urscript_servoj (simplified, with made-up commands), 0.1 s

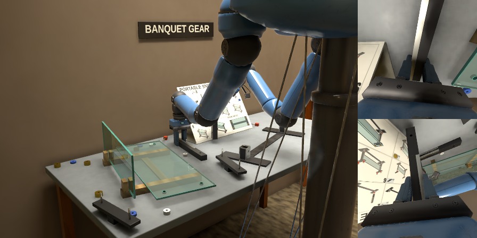R joints 4 23 109 47 -109 -46, 569 -98 200, 24 67 -70, -92 38 5, 29. L joints -14 38 60 0 -98 7, 634 82 13, 0 0 -100, 11 99 0, 29. Torso joints 551. Base. Camera -644 908 532, 81 -52 -25, -54 -84 -2
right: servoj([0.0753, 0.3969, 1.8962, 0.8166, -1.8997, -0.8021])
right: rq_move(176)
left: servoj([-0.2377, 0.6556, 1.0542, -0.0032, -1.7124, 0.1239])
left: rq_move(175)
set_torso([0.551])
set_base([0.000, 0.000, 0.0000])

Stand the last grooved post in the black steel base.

right: servoj([0.0777, 0.3955, 1.9043, 0.8186, -1.9020, -0.7956])
right: rq_move(253)
left: servoj([-0.2384, 0.6553, 1.0654, -0.0044, -1.7232, 0.1248])
left: rq_move(255)
set_base([0.000, 0.000, -0.0002])
